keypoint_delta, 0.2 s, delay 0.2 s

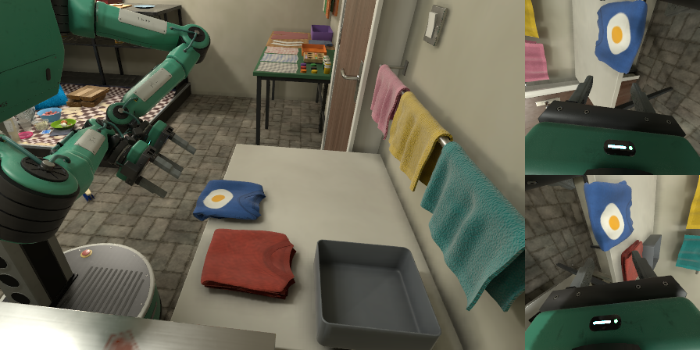R -235 478 675, 81 58 -9, 58 -81 -6, 72. L -216 474 793, 82 56 -9, -56 83 6, 72. Base. Camera 571, 1 55 84, 100 -3 0

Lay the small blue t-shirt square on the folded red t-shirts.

R510529500508495499502490499 L506532495508494499502490499 B500500500
